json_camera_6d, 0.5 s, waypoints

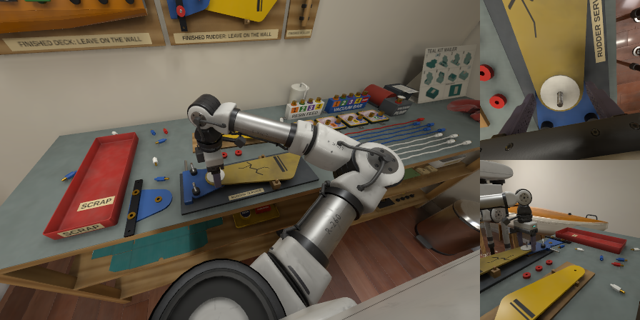R -82 45 543, 0 71 71, 28 68 -68, 80. Base. Camera 474, 0 -71 -71
{"arm": {"position": [-0.082, 0.045, 0.543], "rotation": [0.961, -0.196, 0.196, 0.277, 0.679, -0.680], "gripper": 0.080}, "base": [0.000, 0.000, 0.000]}

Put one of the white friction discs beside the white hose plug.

{"arm": {"position": [-0.082, 0.045, 0.543], "rotation": [0.961, -0.196, 0.195, 0.277, 0.681, -0.678], "gripper": 0.049}, "base": [0.000, 0.000, 0.000]}
